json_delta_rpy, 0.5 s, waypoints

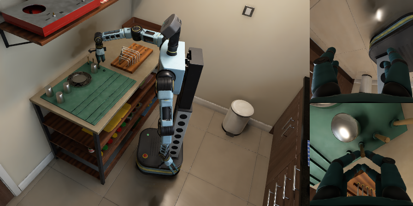R 614 -326 926, 0 0 -100, 54 -84 0, 5, tips 18 -8 131, 19 13 131, -19 6 130, -19 -6 130. L -63 328 481, -31 -5 -95, 70 -68 -19, 112, tips 19 66 131, 19 -66 131, -19 -66 131, -19 66 131. Base. Camera 133 1258 2128, -1 -70 -72, -99 -8 10

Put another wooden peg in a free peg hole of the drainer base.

{"right": {"position": {"x": 0.3, "y": 0.0, "z": 85.7}, "grip": 0.00, "thumb": {"thumb_x": 0.0, "thumb_y": 6.7, "thumb_z": -2.8}, "index": {"index_x": 0.0, "index_y": -10.4, "index_z": -3.8}, "middle": {"middle_x": 0.0, "middle_y": -7.1, "middle_z": -3.4}, "ring": {"ring_x": 0.0, "ring_y": 6.8, "ring_z": -3.3}}, "left": {"position": {"x": 0.0, "y": 0.1, "z": -0.1}}, "base": {"forward": 0.0, "left": -0.2, "turn_left": 0.0}}
